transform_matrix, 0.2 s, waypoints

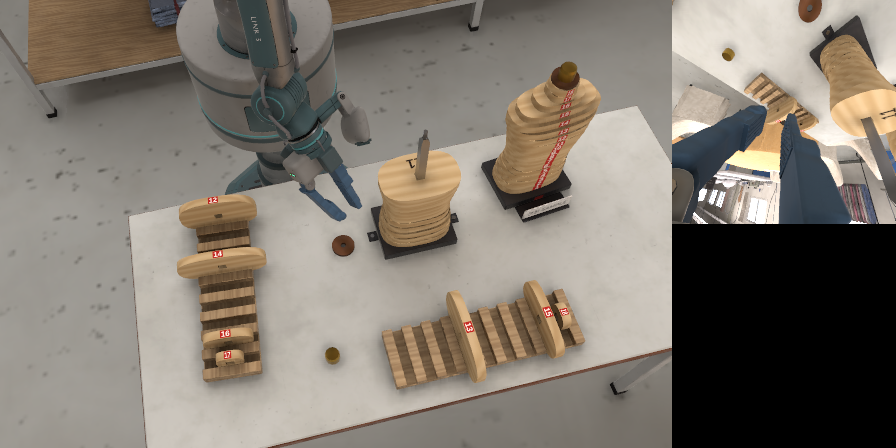R 493 67 286, 47 33 -82, -47 88 8, 23. Base. Camera 1059 -86 1283, -47 10 -88, 29 96 -5
matrix: -0.741 -0.475 0.474 0.493 -0.350 0.877 0.330 0.067 -0.572 0.078 -0.816 0.286; gripper: 0.023
base: 0.000 0.000 0.000

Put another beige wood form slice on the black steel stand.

matrix: -0.636 -0.719 0.280 0.431 -0.662 0.695 0.282 -0.031 -0.398 -0.006 -0.918 0.230
